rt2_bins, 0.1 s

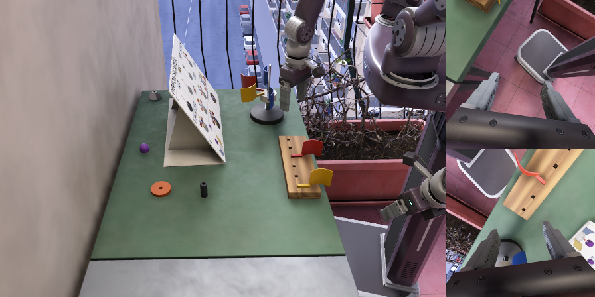R 334 65 164, -2 0 -100, 49 87 0, 74. L 28 377 83, 28 -40 -87, -82 -57 0, 74. Base. Camera 261 1124 781, 21 -76 -61, -97 -26 -1

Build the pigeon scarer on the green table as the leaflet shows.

0 114 141 119 127 127 94 53 128 128 128 128 128 128 55 128 128 128
